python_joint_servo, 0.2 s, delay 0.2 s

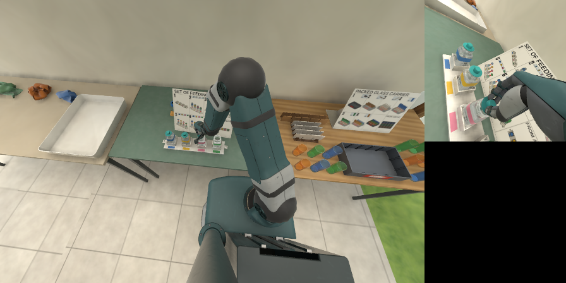R joints -36 39 127 -22 -1, 441 290 154, 1 -1 -100, 80 60 0, 13, tips 15 32 124, 24 59 125, 6 61 125. Torso joints 791. Base. Camera 4 179 903, 46 4 -88, 9 -100 0
arm.servo_j([-0.620, 0.674, 2.213, -0.387, -0.024])
arm.gripper.move(0.013)
arm.move_thumb(0.015, 0.032, 0.124)
arm.move_index(0.024, 0.059, 0.125)
arm.move_middle(0.006, 0.061, 0.125)
torso.move(0.791)
base.move(0.000, 0.000, 0.000)

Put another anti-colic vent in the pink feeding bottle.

arm.servo_j([-0.620, 0.712, 2.200, -0.411, -0.026])
arm.move_thumb(0.015, 0.031, 0.124)
arm.move_index(0.024, 0.060, 0.125)
arm.move_middle(0.006, 0.062, 0.125)
base.move(0.000, 0.000, -0.001)
